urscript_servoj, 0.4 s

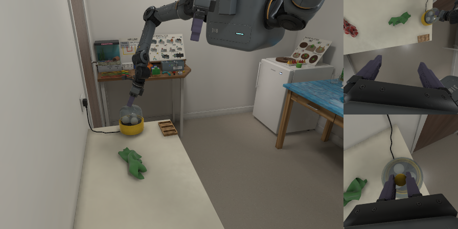R joints 20 83 -71 112 -25 -43 -43, 323 -494 185, 32 -27 -91, -64 -77 0, 28. L joints 129 33 -89 129 -70 36 -25, 319 42 643, 1 -23 -97, -68 -71 16, 94. Torso joints 765. Base. Camera 927 675 760, -55 -70 -45, -78 62 -1
servoj([0.3562, 1.4533, -1.2472, 1.9544, -0.4369, -0.7488, -0.7470]) # right
rq_move(178) # right
servoj([2.2487, 0.5713, -1.5470, 2.2436, -1.2189, 0.6257, -0.4384]) # left
rq_move(0) # left
set_torso([0.765])
set_base([0.000, 0.000, 0.0000])

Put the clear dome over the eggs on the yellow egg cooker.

servoj([0.3533, 1.4456, -1.2494, 1.9455, -0.4262, -0.7490, -0.7554]) # right
rq_move(255) # right
set_base([0.000, 0.000, -0.0001])
